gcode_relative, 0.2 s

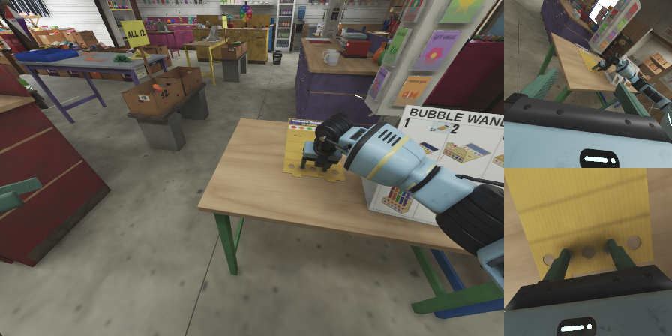R 702 -202 15, 34 -5 -94, -16 -99 0, 70. L 368 367 238, 74 -66 -14, -56 -72 41, 110. Base. Head 3 43. Camera 225 4 439, 73 4 -68, 5 -100 0

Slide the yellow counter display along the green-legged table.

T1 G91 G1 X0.1 Y-0.6 Z-2.3
